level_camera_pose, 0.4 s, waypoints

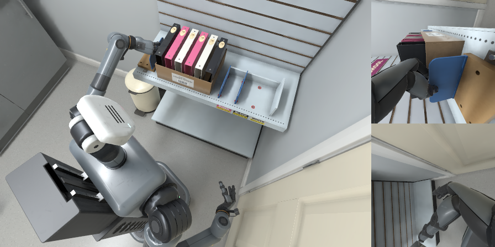R 210 1144 158, -9 17 98, 60 80 -8, 96, tips 17 -13 122, 29 106 123, 6 107 125, -18 107 121. L -160 873 838, 43 62 66, -87 9 48, 0, tips 16 -40 123, 24 -54 125, 6 -55 124, -13 -48 121. Base. Camera 1752, 0 91 41, 100 0 0
R553786290491517598560580492096t500500500i500500500m500500500r500500500 L460718460543562566413509548000t500500500i500500500m500500500r500500500 B500500500

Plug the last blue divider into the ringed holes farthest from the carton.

L459709460t506467483i498524488m500510495
